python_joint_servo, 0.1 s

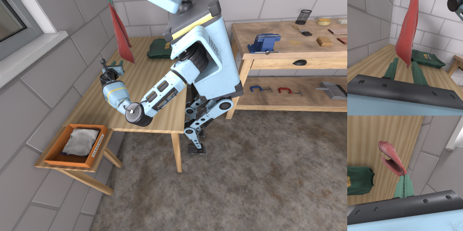R joints 153 31 -89 79 -81 100 -70, 562 -187 1286, 42 0 -91, 79 50 36, 1. L joints 79 37 -59 93 -41 39 -76, 545 21 1007, 9 -99 -4, -100 -9 -1, 37. Torso joints 415. Base. Camera 55 823 1481, 13 -62 -77, -99 -11 -8
right.servo_j([2.674, 0.538, -1.546, 1.382, -1.409, 1.742, -1.230])
right.gripper.move(0.001)
left.servo_j([1.371, 0.646, -1.030, 1.628, -0.714, 0.686, -1.331])
left.gripper.move(0.037)
torso.move(0.415)
base.move(0.000, 0.000, 0.000)

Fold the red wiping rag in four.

right.servo_j([2.674, 0.538, -1.546, 1.381, -1.409, 1.742, -1.229])
right.gripper.move(0.000)
